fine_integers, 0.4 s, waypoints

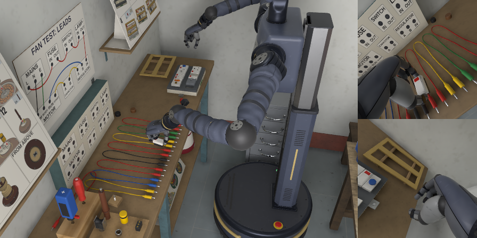R 464 -447 912, 1 0 -100, 100 -7 1, 12, tips 15 28 125, 15 66 125, 6 44 74, -10 40 66, -21 39 60. L 482 308 874, 2 -7 -100, -97 24 -4, 26, tips 15 -18 125, 15 -72 125, 6 -45 63, -10 -42 56, -22 -42 51. Base. Camera 137 1464 1947, 17 -76 -63, -98 -19 -3
46432,-44687,91165,22944,21405,52,1198,1533,2772,12453,1509,6583,12525,614,4357,7408,-997,4021,6570,-2130,3922,5970,48150,30823,87417,19260,-24520,1024,2616,1512,-1758,12451,1515,-7234,12545,606,-4514,6306,-974,-4242,5576,-2222,-4216,5057,0,0,0

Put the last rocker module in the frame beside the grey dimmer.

46440,-44696,91179,22945,21402,59,1196,1520,2781,12451,1474,6568,12504,614,4338,7472,-1003,4020,6569,-2152,3929,5950,46548,16303,87362,19820,-23841,1518,1086,1613,-3156,12240,1688,-5920,12335,608,-4442,6270,-982,-4259,5562,-2193,-4218,5047,4,0,3
